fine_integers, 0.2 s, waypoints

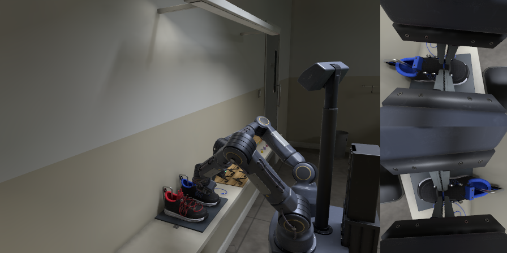R 501 -1 118, 34 4 -94, 94 1 34, 4. L 506 38 105, 25 -67 -69, -94 0 -34, 2. Base. Camera -37 1133 719, 48 -85 -23, -87 -48 -4
50132,-112,11834,20363,20620,4000,425,50577,3754,10530,17540,-20027,10585,207,0,0,0

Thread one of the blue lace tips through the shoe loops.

50164,-96,11920,20353,20613,4057,0,50493,3776,10493,17620,-20023,10555,7,7,35,-1
